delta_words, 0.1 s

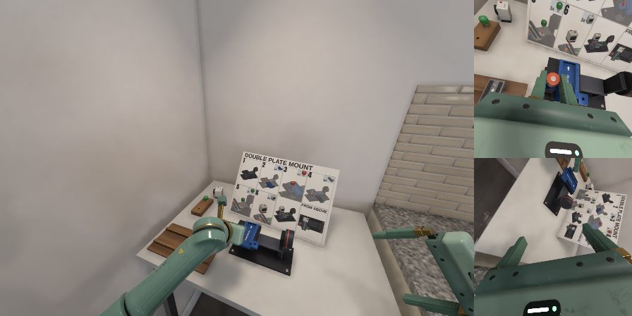R 327 345 244, -48 67 57, -28 -73 62, 110. L -4 458 466, 30 60 74, 93 0 -38, 25. Base. Head 15 23. Camera 573, 0 39 92, 100 0 0

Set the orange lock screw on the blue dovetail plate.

R right 0 L right 1 down 5 away 2 close 12 B500500500
